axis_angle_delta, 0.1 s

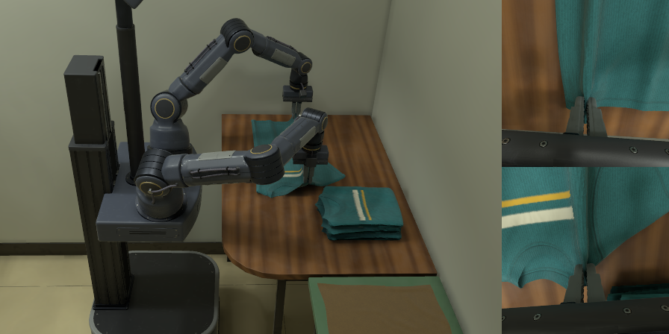R 531 -40 49, 1 0 -100, 100 0 1, 4. L 530 388 48, 0 4 -100, -100 0 0, 4. Base. Camera 267 -1585 1163, 4 82 -57, 100 -3 3

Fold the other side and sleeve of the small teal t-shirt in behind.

right position: -1.1 0.0 2.2; rotation: -0.46 0.77 -0.44 0.1; gripper: 0.6
left position: -1.0 0.0 2.2; rotation: -0.06 0.96 0.27 0.1; gripper: 0.5
